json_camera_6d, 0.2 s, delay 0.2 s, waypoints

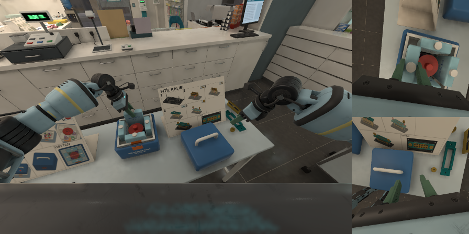R 282 9 540, -24 43 87, 76 -48 45, 50. L -236 -23 644, 32 59 74, 26 70 -66, 30. Base. Head 0 47. Camera 621, 0 -68 -73
{"right": {"position": [0.282, 0.009, 0.540], "rotation": [-0.608, -0.766, 0.210, 0.756, -0.478, 0.447], "gripper": 0.050}, "left": {"position": [-0.236, -0.023, 0.644], "rotation": [0.912, -0.403, -0.071, 0.258, 0.702, -0.664], "gripper": 0.030}, "base": [0.000, 0.000, 0.000], "head": [0.000, 0.820]}

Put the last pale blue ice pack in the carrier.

{"right": {"position": [0.281, 0.009, 0.541], "rotation": [-0.619, -0.758, 0.208, 0.750, -0.489, 0.446], "gripper": 0.050}, "left": {"position": [-0.236, -0.004, 0.663], "rotation": [0.911, -0.407, -0.065, 0.268, 0.705, -0.656], "gripper": 0.019}, "base": [0.000, 0.000, 0.000], "head": [-0.004, 0.820]}
